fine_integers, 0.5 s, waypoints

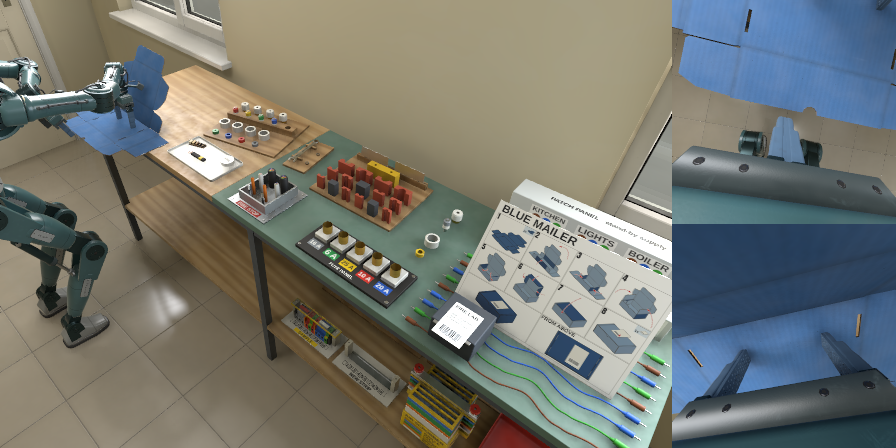R 508 -10 835, -9 0 -100, -1 -100 0, 99. L 303 42 844, 38 1 -93, -2 -100 -2, 0. Base. Camera -190 -1788 1810, 56 49 -67, 67 -75 1
50820,-1016,83547,31380,-94,-1404,9915,30293,4243,84403,-30723,403,-6026,0,0,0,0

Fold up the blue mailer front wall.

50884,-1103,82282,31372,-83,-1409,9950,31930,4574,79659,-30671,396,-6257,0,22,-60,-6
